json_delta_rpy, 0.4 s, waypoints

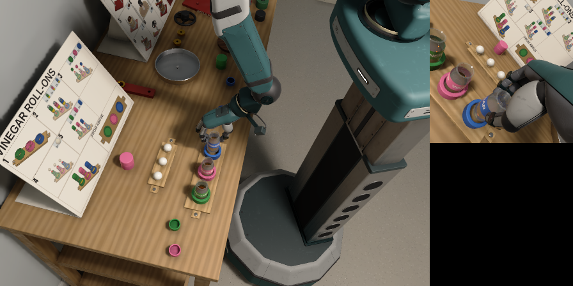R 379 -56 89, 0 0 -100, 97 -22 0, 29, tips 15 24 124, 24 69 125, 6 68 125. Base. Camera 577 514 987, -18 -52 -84, -97 22 8

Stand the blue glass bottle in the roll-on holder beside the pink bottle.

{"arm": {"position": {"x": -1.1, "y": 0.1, "z": -12.8}, "rotation": {"roll": 0.3, "pitch": -0.4, "yaw": -1.0}, "grip": 0.15, "thumb": {"thumb_x": 1.9, "thumb_y": 18.9, "thumb_z": -5.0}, "index": {"index_x": -1.3, "index_y": -9.8, "index_z": -2.3}, "middle": {"middle_x": -0.3, "middle_y": -7.8, "middle_z": -2.9}}, "base": {"forward": 0.1, "left": 0.0, "turn_left": 0.0}}
